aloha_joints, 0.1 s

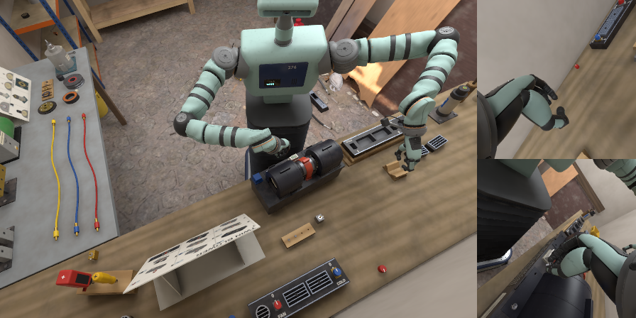R joints 75 45 -63 108 131 -81 -29, 373 -16 173, 3 2 -100, -55 84 0, 2, tips 13 31 105, 20 47 105, 5 44 106. L joints 76 103 -71 122 89 -66 77, 468 381 239, 0 0 -100, -99 -17 1, 9, tips 14 -24 91, 15 -55 91, 5 -37 62. Torso joints 258. Base. Camera 914 -108 992, -54 -8 -84, -2 100 -8
[1.324, 1.791, -1.239, 2.122, 1.545, -1.154, 1.337, 0.11, 0.014, -0.024, 0.091, 0.015, -0.055, 0.091, 0.005, -0.037, 0.062, 1.314, 0.783, -1.106, 1.881, 2.286, -1.409, -0.506, 0.03, 0.013, 0.031, 0.105, 0.020, 0.047, 0.105, 0.005, 0.044, 0.106, 0.258, 0.000, 0.000, 0.000]

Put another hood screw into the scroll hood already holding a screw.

[1.324, 1.792, -1.239, 2.123, 1.543, -1.153, 1.337, 0.11, 0.014, -0.024, 0.091, 0.014, -0.054, 0.091, 0.005, -0.037, 0.062, 1.301, 0.774, -1.115, 1.877, 2.267, -1.406, -0.514, 0.00, 0.012, 0.033, 0.104, 0.020, 0.046, 0.105, 0.006, 0.043, 0.105, 0.258, 0.000, 0.000, 0.000]
